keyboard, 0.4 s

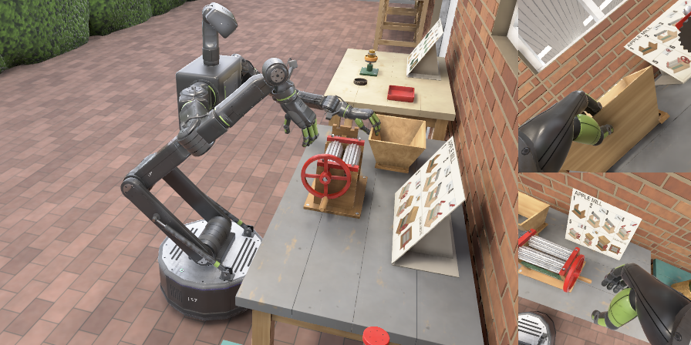R 129 588 1284, -12 94 33, 90 24 -35, 50, tips 15 14 124, 21 80 125, 4 80 125, -13 80 122, -28 82 109. L 499 806 1783, 58 76 -30, -63 65 41, 1, tips 17 -38 124, 21 -56 126, 5 -53 125, -13 -50 121, -28 -51 109. Base. Camera 925, 1 49 87, 100 -2 0

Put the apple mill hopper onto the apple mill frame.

L> a11 r80 s32 e1 j1 x1
